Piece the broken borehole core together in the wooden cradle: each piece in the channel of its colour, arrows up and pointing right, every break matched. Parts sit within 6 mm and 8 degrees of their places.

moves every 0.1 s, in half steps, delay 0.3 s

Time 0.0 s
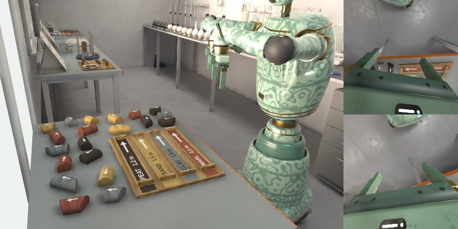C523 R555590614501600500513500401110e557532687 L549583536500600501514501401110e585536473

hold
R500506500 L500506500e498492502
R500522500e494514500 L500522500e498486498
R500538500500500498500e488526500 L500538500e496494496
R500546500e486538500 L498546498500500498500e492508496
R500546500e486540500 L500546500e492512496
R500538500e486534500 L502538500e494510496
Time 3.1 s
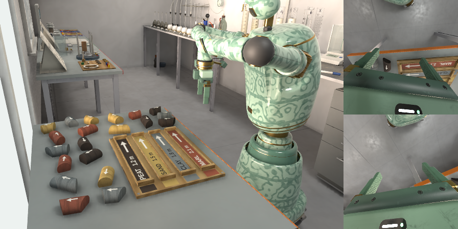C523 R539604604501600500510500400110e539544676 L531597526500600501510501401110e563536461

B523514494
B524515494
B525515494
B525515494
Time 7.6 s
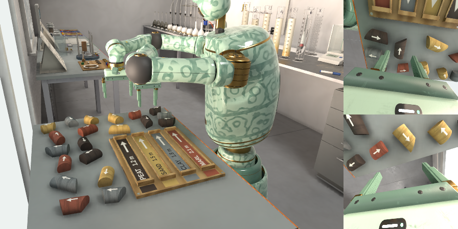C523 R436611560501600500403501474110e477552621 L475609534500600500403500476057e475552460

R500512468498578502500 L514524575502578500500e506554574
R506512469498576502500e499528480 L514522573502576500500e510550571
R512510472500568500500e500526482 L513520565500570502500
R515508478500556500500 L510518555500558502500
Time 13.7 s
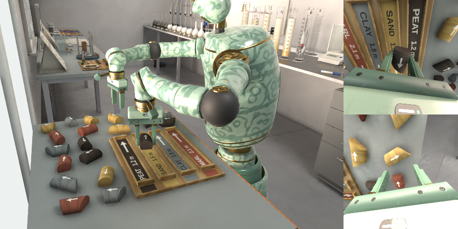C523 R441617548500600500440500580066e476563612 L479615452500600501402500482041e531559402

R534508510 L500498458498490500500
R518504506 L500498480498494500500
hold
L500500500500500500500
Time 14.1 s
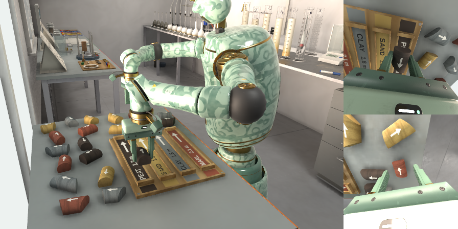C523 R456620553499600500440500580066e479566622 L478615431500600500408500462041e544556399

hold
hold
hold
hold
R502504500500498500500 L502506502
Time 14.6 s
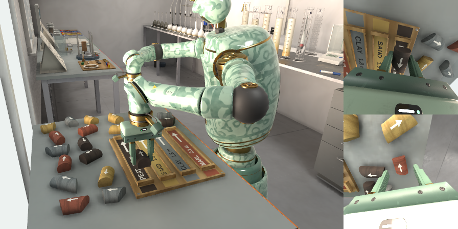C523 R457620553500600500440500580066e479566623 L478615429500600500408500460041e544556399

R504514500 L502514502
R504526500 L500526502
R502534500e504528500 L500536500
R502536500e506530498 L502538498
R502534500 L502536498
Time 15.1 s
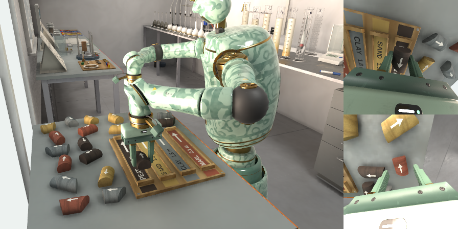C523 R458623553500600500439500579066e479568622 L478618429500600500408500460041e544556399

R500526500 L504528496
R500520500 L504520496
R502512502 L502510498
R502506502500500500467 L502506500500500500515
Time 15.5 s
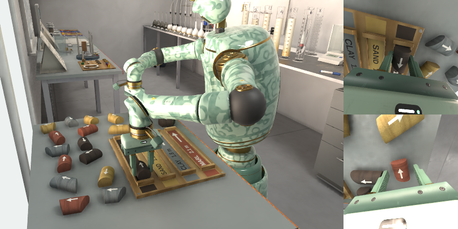C523 R458631553500600500439500579066e480573622 L478627429500600500408500460041e543557399

hold
hold
hold
R500496500 L500494500
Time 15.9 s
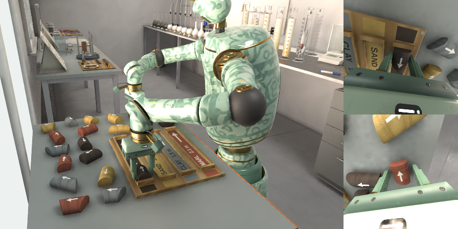C523 R458632553500600500439500579041e480574622 L479628429500600500408500460056e543557400

R500478500 L500478500
R502456500 L500458500
R506448498500502500500 L498450502500496500500
R508448492500508500500 L494452504500490500510
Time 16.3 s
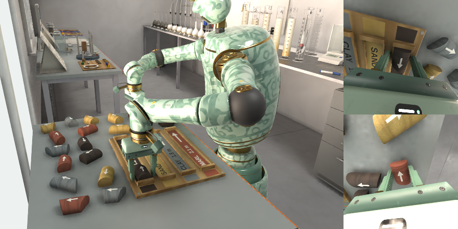C523 R458631553500600500439500579041e480573622 L478627429500600500408500460056e543557399

R518450480500522500500 L480470512500476500500
R532456468500536500500 L466486520500458500500
R546474454500552500500 L450496530500438500500
R558490442500564500500 L436498536498424500500
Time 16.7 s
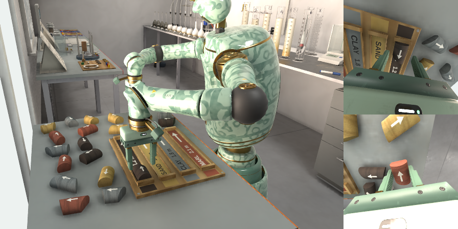C523 R460620551500600500446500584041e479568621 L476617430500600500413500452066e542556400

R564498436500570498500 L430500540498418500500e420512522
R564500436498572498500e494520440 L432500540500416502500
R564500436498572500500e494504438 L432498540498416502500
R564498438500572500500e496496436 L434498540498416502500
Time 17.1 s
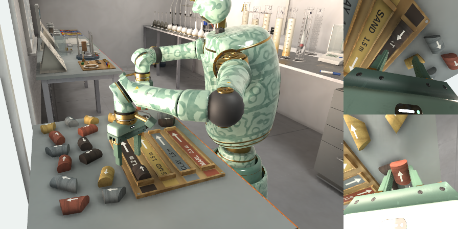C523 R471616539500600500489500599041e477571610 L463617437501600500450500414066e527560403

R564498438500572500500e498498432 L432500540498416502500
R564498436498574500500e504504428 L432500540500416502500
R564500436498572498500e506500428 L432500540500416504500
R562498438498570498500e510494428 L434502540498418504500
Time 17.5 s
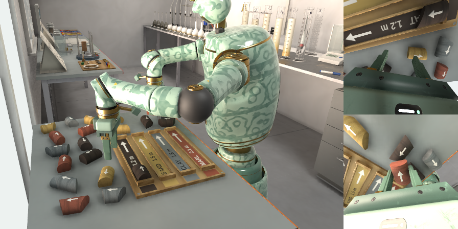C523 R484616527500600500536500593041e476571600 L450617445501600500504500400066e515560408

R554498446500562500500e512496436 L442512534498428502500
R544498458500550500500e512496448 L452518528500442502500
R532498470498536500500e510500466 L466518518500458502500
R520498480498524500500e506504480 L480514512500474502500
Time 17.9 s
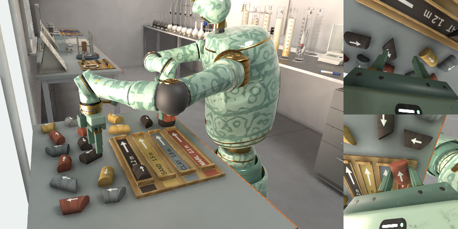C523 R498616512500600500582500558041e478571580 L434618455501600499566499425066e498560421

L492508506500488502500
L498502502
R502498500500500500500
hold
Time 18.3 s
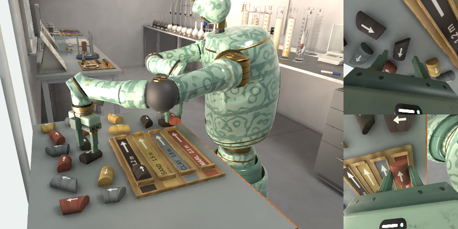C523 R503616507500600500591500541041e479571575 L428622458501600500581499441066e493561426

hold
hold
R502518500 L502514500
R502538500 L500530498
R502544502 L500534498
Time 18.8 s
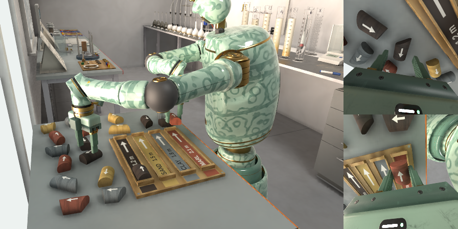C523 R503616507500600500591500541041e479571574 L428621458500600500581500441066e493561426

R500540504500502500500 L500530500
R500532506 L502524502
R498522506 L502518500
R500512504 L502510500
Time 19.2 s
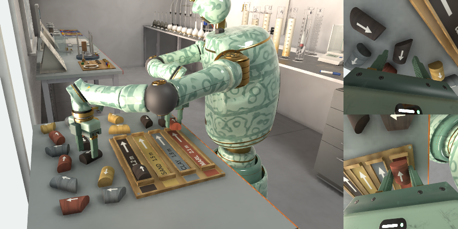C523 R503623507500600500591500541041e480575575 L428627458500600500581500441066e493563426

R500506502500500500515 L502504500500500500467
hold
hold
L500498500
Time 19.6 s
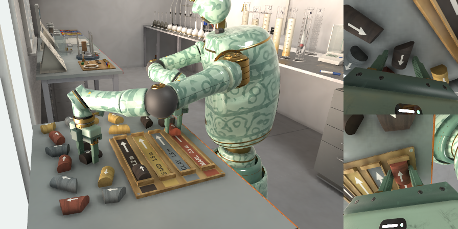C523 R503629507500600500591500540041e481579577 L428631458500600500581500441066e493566426

R502496500 L500496500
R502478500 L500478500
R502458500 L502456500
R502450504500498500500 L504448502500504500500
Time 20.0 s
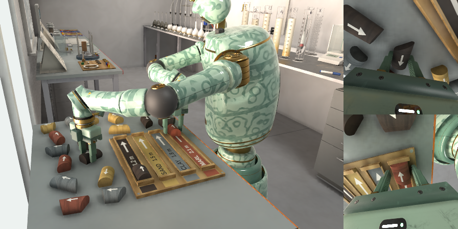C523 R503629508500600500592500540056e481579577 L428631458500600500581500441041e493566427

R500452508502494500510 L504448506500510500500
R496470518502484500500 L510450514500524500500
R494488530500472500500 L518456520500542500500
R492498546500458500500 L526472528500560498500
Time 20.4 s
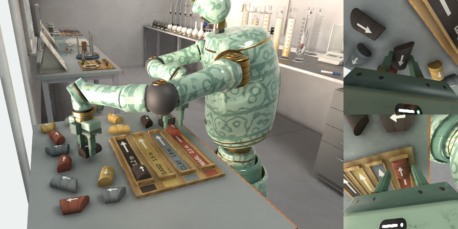C523 R503622508500600500591500541056e480575576 L428624458500600500580500440041e493562426

R490500558500448500500 L534490536500576498500
R488500562500444500500 L536498540502582498500
R488498564500442500500 L536498540502584498500
R490498564502444500500 L536498540500584498500
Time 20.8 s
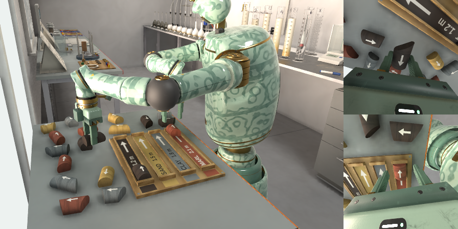C523 R501618516500600500578500563066e476569586 L433615463500600500552500415041e495560424

R488498562502444500500 L536500540500584500500
R488500562500444500500 L534500540502582500500
R488500562500444500500 L536500538500582498500
R488502562502444502500 L536502540500584498500
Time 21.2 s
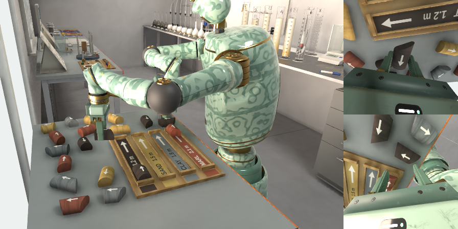C523 R499618530500600500544500590066e474564600 L441615472500600500490500401041e495562423

R490508560502444502500 L536506538500582498500
R490514552500452500500 L530508532500570498500
R492516544500462500500 L524510526500558500500
R496514530502472500500 L518508518500540500500
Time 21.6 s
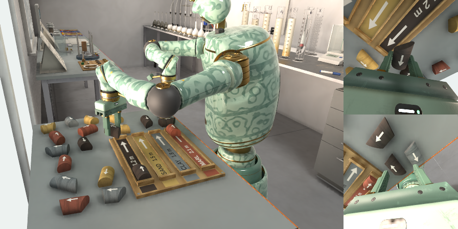C523 R496618542500600500507500600066e475560611 L448616479500600500439500421041e495565424

R498510518502482500500 L512506512500524498500
R498506508 L506502506502512500500
hold
R502498500 L502498500500500500500
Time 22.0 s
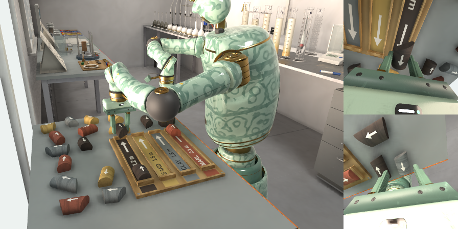C523 R494622552500600500475500597066e478558622 L453618485500600500410500457041e494568426

R502498500500500500500
R500502500 L500500500
R502514502 L500514500
R502526502 L500528502
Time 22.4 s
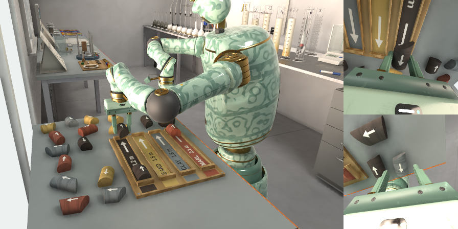C523 R494622553500600500474500596066e478558623 L454618486500600500408500460041e494568426

R502532500500502500500 L500534504
R502532500 L500530504
R502524500 L500524504
R500516500 L500518504
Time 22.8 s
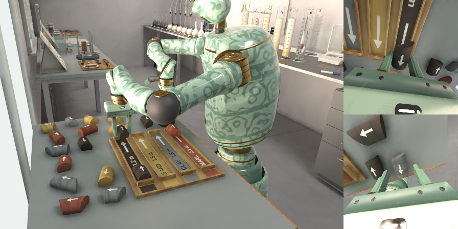C523 R494626553500600500474500597066e478561622 L453623486500600500408500460041e495572426

R500510500 L500510502
R502506500500500500467 L502504500500502500515
R502502500 L502500500
hold
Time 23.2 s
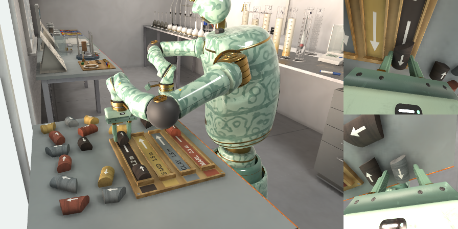C523 R494632553500600500474500597066e478564622 L453628487500600500408500460041e495574427

hold
R500496500 L500496500
R500478500 L500478500
R502458500 L500458500
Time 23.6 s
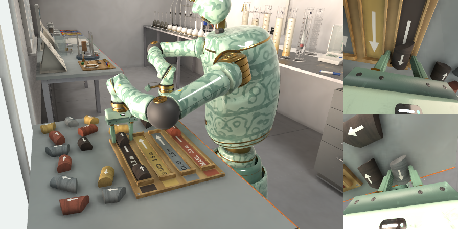C523 R494632553500600500474500597041e478564622 L453628487500600500408500461056e495574427

R502448498500496500500 L498448498
R500448490500490500500 L494452492500500500510
R498450474500476500500 L482470480
R496456456500460500500 L468488466500502500500
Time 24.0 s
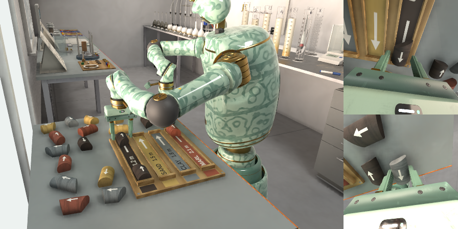C523 R494626553500600500474500597041e478560623 L453622487500600500408500461056e494570427

R492472434500442500500 L452496452500504500500
R490490418500426500500 L440498440498506500500
R490498414500420500500 L434498434498506500500
R490498412498420502500 L432500434500506502500
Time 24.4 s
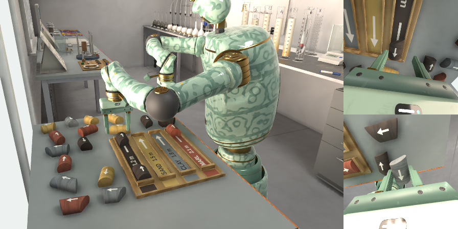C523 R494617547500600500457500590041e476554617 L449617482500600500408500461066e494568426

R490498412498420502500 L432498434500506502500
R490498412498418500500 L434498434498508502500
R490500412498418500500 L434498434498508502500
R488502414498420500500 L434502436498506502500
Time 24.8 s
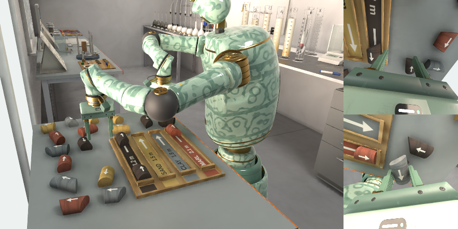C523 R491616526500600500411500545041e474547593 L433617467501600500406501466066e493568428

R490506424500430502500 L442510442498504502500
R492512440498444502500 L452516454498504502500
R494512460498462500500 L466516470
R496510474498476500500 L480512482498502502500
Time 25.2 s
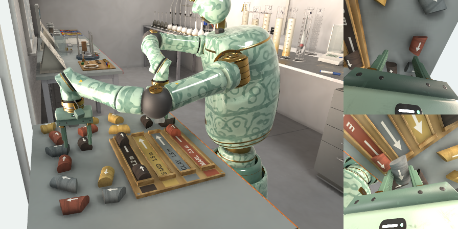C523 R488616507501600500401501486041e478545575 L418618453501600500404501471066e487568435

R500504488500488500500 L490506490
R502500496500496500500
hold
hold
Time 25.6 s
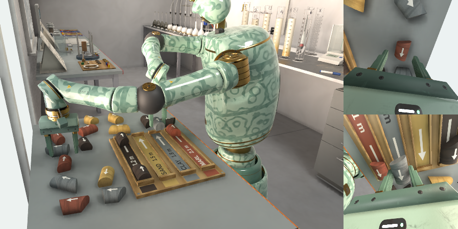C523 R487619499501600500408501460041e480547569 L412621447501600500404501473066e484568441

L502500500
hold
R502498502
hold
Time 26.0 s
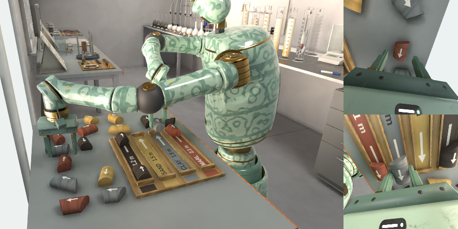C523 R487619499501600500409501460041e480547569 L412621446500600499404500473066e484568441

hold
hold
R502514502500500502500 L502514500
R500530504 L504528500502502502500
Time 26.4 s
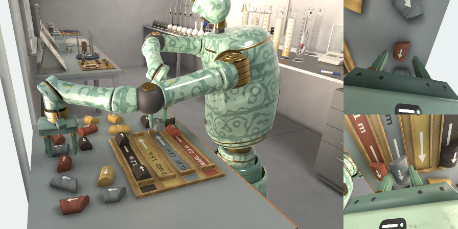C523 R487619499501600500409501460041e480547569 L412621446500600499404500473066e484569440

R498534504 L504534500
R498532504 L504530498
R500526504500502500500 L502524500
R500518504 L502518500
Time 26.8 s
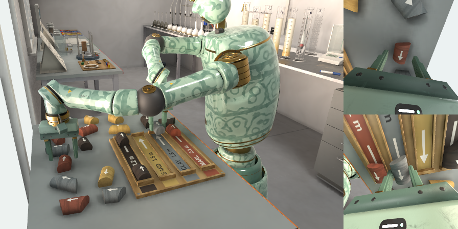C523 R487624500500600500409500460041e480549569 L412626446500600500404500473066e484570440

R500510504 L500510502
R500506504500500502515 L500502502500500500467
hold
R500500500500500500500
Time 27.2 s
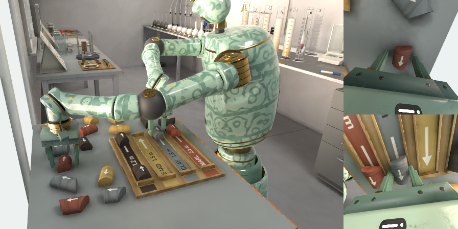C523 R487629500500600500408500460041e479553569 L412631446500600500404500473066e485573441

hold
R502494500 L502496500
R502476502e498494506 L502478500
R502458502 L502456500
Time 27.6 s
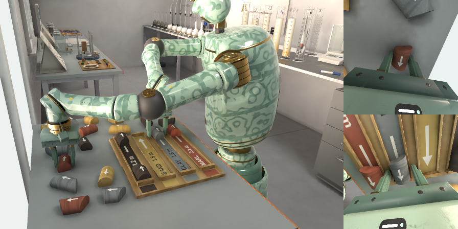C523 R487630500500600500408500460056e479553569 L412631446500600500404500473041e485573441

R498450504500502500500 L504446504
R490452510500508500510 L510448512
R472468524500518500500 L522450528
R452486540500530500500 L540454546
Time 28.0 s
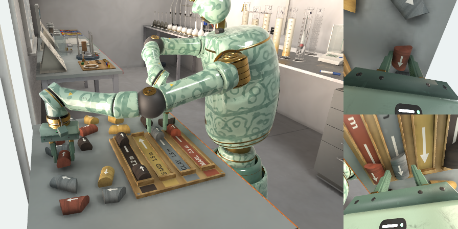C523 R487622501500600500408500461056e479549571 L413624447500600500404500473041e485570439

R428494560500546500500 L558472568
R410498576500558500500 L574492586500502498500
R404500584500562500500 L580500592
R402498584500562500500 L582500594502502498500
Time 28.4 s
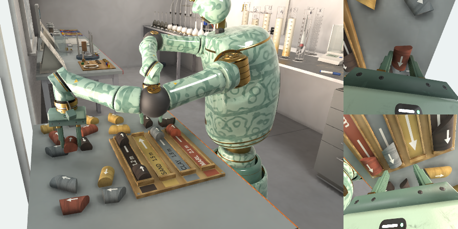C523 R478618507500600500403500478066e477547577 L419615454499600500404499473041e488568434

R404498582500562500500 L580500594
R402500582502562500500 L580500594502502498500
R402500584502562500500 L580500594
R406498580500560502500 L582500594
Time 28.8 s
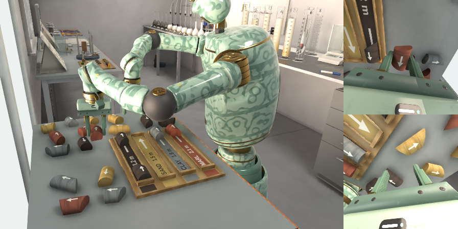C523 R457618525500600500403500525066e475547593 L436615474499600500403499475041e492569428

R418498570500552502500 L580498594500502498500
R432498558500544502500 L580498594
R452498540500530502500 L580500594502502498500
R472498524502518502500 L580500594502502498500
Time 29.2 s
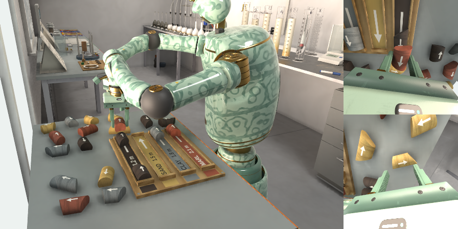C523 R434618545500600500427500569066e474549604 L455615496499600499403499476041e489567432

R486498510502508500500 L580498594
R496498502500502500500 L580498592502502500500e466496578
L580498594e468498588
L580498594500502500500e468492598
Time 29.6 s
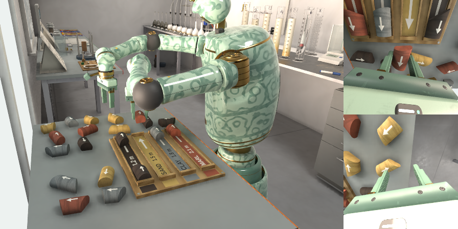C523 R426618551500600501440500580066e474550604 L472615516500600500403500477041e481565445

L580500592
L576500590502502498500
L566498580
L554498564502502500500
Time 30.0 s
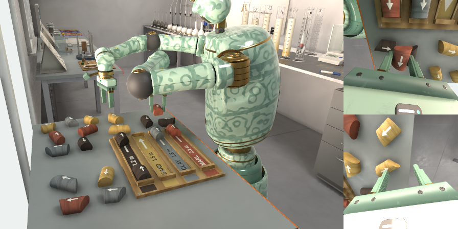C523 R426618551500600500440500580066e474550604 L490615536499600499402499478041e475563466

L538498546
L526498530e504504536
L512498514
L504498504
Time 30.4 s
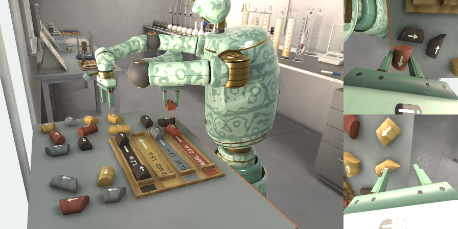C523 R426618551500600500440500580066e474550604 L502615551500600500402500480041e474561484

R502500500
hold
B500501501
B500508506
B499520514
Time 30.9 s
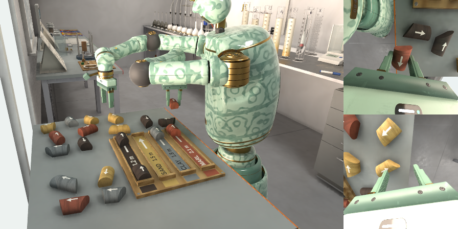C523 R426618551500600500440500580066e474550604 L503615553500600500402500480041e474561486

B497534524
B496546532
B495552537
B495554539
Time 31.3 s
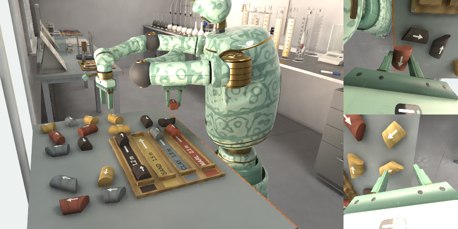C523 R426618545500600500438500579066e473550598 L503615548500600500403500478041e475561480

B495552537
B496546533
B497536526
B498523516
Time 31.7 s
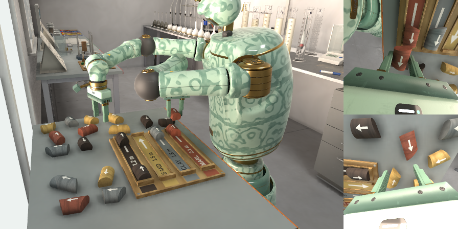C523 R430618500500600500429500570066e469550555 L505615513500600500406500466041e488561438

B499509506
hold
L501498504498500500500
hold
